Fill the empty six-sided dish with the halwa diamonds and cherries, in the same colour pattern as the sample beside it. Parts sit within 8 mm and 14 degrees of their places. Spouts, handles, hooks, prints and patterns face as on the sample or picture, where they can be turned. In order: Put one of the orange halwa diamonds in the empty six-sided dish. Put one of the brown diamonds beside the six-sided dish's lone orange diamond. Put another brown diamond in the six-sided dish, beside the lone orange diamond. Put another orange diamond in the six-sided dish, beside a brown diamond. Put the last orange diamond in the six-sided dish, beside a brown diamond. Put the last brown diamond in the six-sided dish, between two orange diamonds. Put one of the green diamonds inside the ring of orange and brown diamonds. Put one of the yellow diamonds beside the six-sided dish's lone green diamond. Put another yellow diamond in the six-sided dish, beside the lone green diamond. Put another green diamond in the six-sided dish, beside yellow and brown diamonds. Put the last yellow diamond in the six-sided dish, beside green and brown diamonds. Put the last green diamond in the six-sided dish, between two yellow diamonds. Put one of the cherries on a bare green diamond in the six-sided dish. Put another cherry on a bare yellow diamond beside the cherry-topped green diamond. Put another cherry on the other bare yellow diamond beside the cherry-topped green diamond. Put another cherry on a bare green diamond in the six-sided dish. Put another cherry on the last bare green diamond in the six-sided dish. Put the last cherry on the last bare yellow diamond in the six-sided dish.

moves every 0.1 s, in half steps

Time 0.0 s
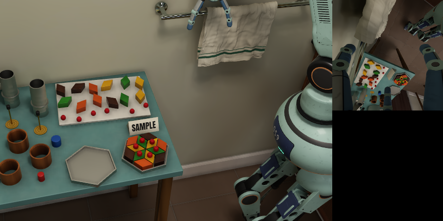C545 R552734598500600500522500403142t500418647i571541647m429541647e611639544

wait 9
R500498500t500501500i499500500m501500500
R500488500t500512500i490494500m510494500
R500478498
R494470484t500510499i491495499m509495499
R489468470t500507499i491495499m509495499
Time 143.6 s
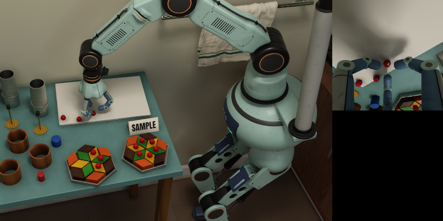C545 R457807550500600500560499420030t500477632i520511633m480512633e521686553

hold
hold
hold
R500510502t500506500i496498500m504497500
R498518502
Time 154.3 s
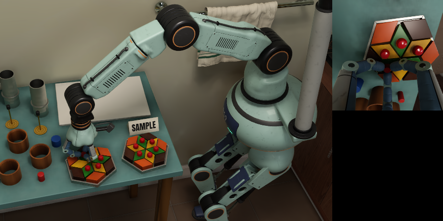C545 R454806498500600500474500404014t500484632i513507633m488507632e521697527

Rt500501500i499500500
Rt500499500i501501500m499501500
Rt500497500i503502500m497502500
Rt500495500i505502500m496503500
Ri505502500m496503500
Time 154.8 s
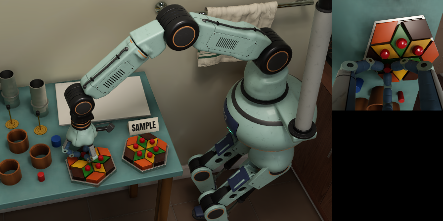C545 R454806498500600500474500404020t500481632i515509633m485508632e521697527

Ri503502500m497502500
R500498500t500497500i503503500m496502500
R500486500
R498472506500502500500i502501500
R494462526500508500500
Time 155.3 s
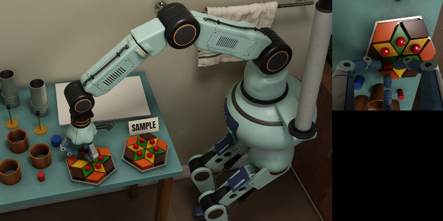C545 R454803498500600500473500404030t500477632i520512633m480511632e522695527

R489460554500516500500
R485472582500524500500
R478486600500530500500
R476496608500532498500
R478500608500534500500
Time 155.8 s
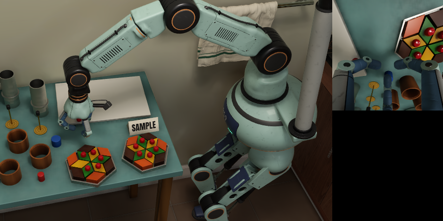C545 R449797520500600500452500412030t500477632i520512633m480511632e521690539

R478508604500534500500
R480516594500532500500
R487532568500530500500
R493542538502524500500
R496540516502516500500
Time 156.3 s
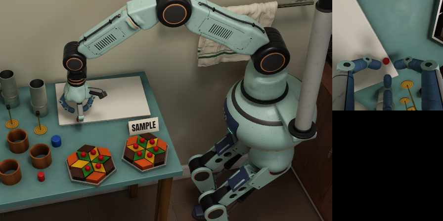C545 R445803541500600500429500429030t500477632i520512633m480511632e517693549

R498528504500508500500
R500516500
hold
R500500500
hold
R500502500t500506500i495497500m504498500
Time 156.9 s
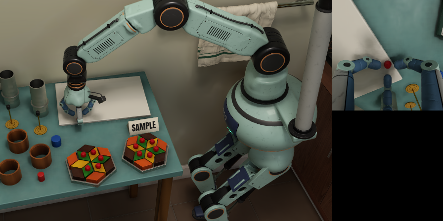C545 R445807542500600500427500432030t500477632i520511633m480511632e516695549

R500510500
R500518500i495497500m504498500
R500518500t500503500i495497500m504498500
R500512500t500503500i495497500m504498500
Rt500503500i495497500m504498500
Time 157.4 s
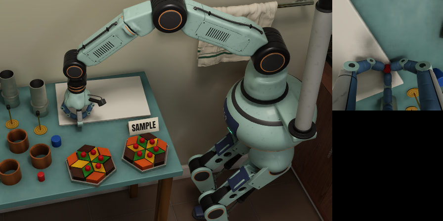C545 R445811542500600500427500432015t500484633i512507633m486508633e515698549

Rt500504500i495497500m504497500
Rt500500499i498499498m502499499
Rt500501498i496498496m504498497
hold
Rm503499497
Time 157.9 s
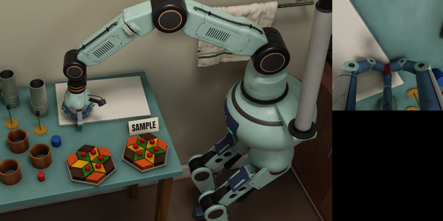C545 R445811542500600500427500432013t500484632i511506633m487507632e515698549

R500498500i498499498m502499498
R500488500
R500476500i498499499m502499499
R500458498500502500500
R500448490500506500500
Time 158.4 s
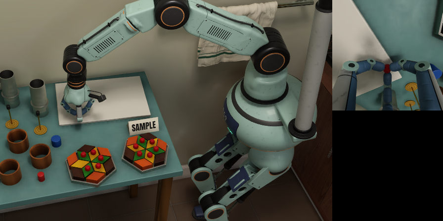C545 R445804542500600500426500433013t500485632i512506633m487508632e516695549

R505450458500508500500
R511462426500510500500
R514476404500512500500
R516490396500512500500
R514498396500512500500
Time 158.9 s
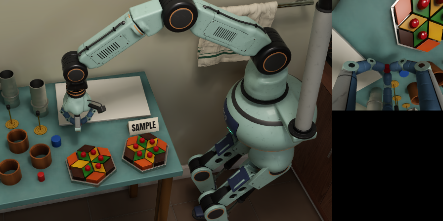C545 R448797520500600500419500441013t500485632i512506633m487508632e520690540

R514502394500512500500
R516504398500512500500
R516506406500512500500
R511512420498512500500
R509520432498512500500
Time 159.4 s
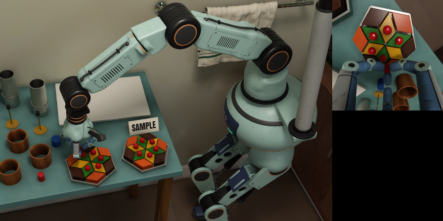C545 R452799495500600500413500451013t500485632i512506633m487508632e522695527

R507528456498510500500
R504534476500508500500
R500530490
R500522498498502500500
R500512502
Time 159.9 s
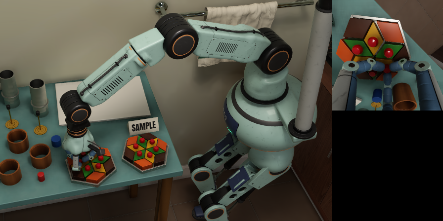C545 R452806490500600500411500455013t500485632i512506633m487508632e521701523

hold
hold
hold
Rt500501500i499499499m501499499
R500500500502500500500t500500501i499500500m501500500
Rt500498500i502501500m498501500
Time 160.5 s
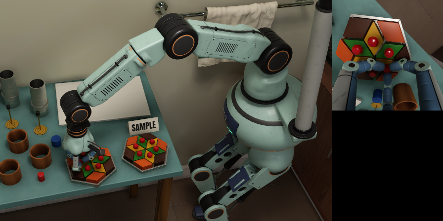C545 R452806490500600500411500455014t500484633i512506633m486508632e520702523

Rt500496500i504502500m496502500
Rt500495500i504503500m496503500
Rt500497500i505503500m497502500
hold
R500498500t500496500i505503500m496502500
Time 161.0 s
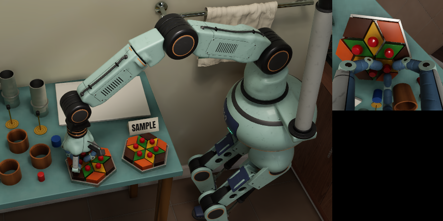C545 R452806490500600500411500455025t500479632i518510633m482510632e520702523

R500486500t500487502i512507502m488507503
R500472500i511507502
R504450502
R508430502t500497501
R512412504
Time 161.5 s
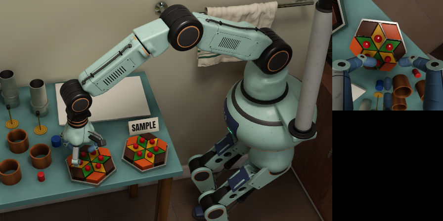C545 R453793490500600500411500455051t500466635i529517635m471517635e523695524

R514408504
R512418504
R510434504
R508452504
R504468502
